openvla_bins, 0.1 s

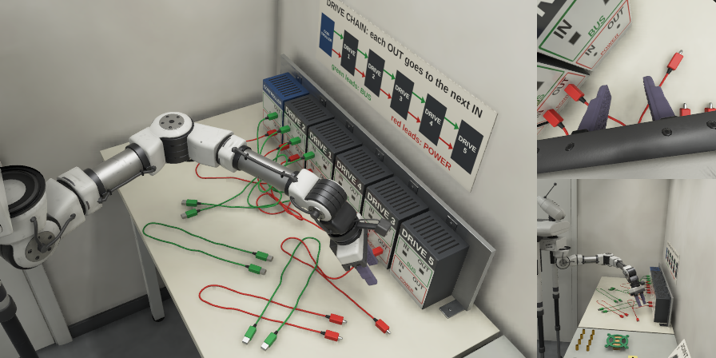R 220 195 1224, 49 69 53, -15 67 -73, 44. Base. Camera 1053, 1 -74 -68

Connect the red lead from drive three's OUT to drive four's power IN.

128 138 121 128 148 147 105 128 128 128
